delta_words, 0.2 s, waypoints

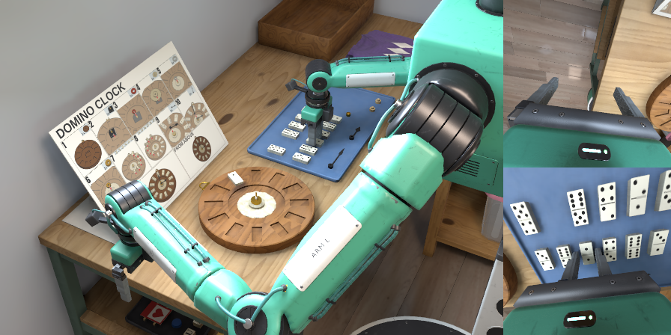R 163 1127 1491, 0 100 0, 49 0 87, 31. L -247 1033 894, 0 100 0, 49 0 87, 110. Base. Camera 1155, -1 64 77, 100 2 0

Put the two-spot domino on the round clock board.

R down 2 tipaway 0 close 18 L right 0 tipaway 0 B500500500
